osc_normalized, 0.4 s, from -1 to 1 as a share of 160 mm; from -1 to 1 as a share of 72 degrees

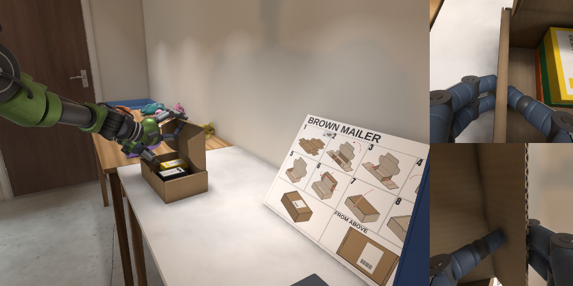R 549 -3 1008, 98 0 18, -18 1 98, 0, tips 0 -6 141, 12 10 145, -12 9 145. L 489 127 830, 68 0 -73, -1 -100 0, 3, tips 0 9 144, 12 -11 145, -12 -11 145. Base. Camera 195 -787 1222, 49 81 -32, 85 -52 -1

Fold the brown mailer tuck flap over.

[0.002, -0.005, 0.000, 0.001, -0.003, 0.003, 1.00, 0.000, 0.000, 0.000, 0.000, -0.007, -0.006, 0.000, -0.008, -0.009, 0.000, 0.000, 0.000, 0.000, 0.000, 0.000, 1.00, 0.000, 0.000, 0.000, 0.000, 0.000, 0.000, 0.000, 0.000, 0.000, 0.000, 0.000, 0.000]
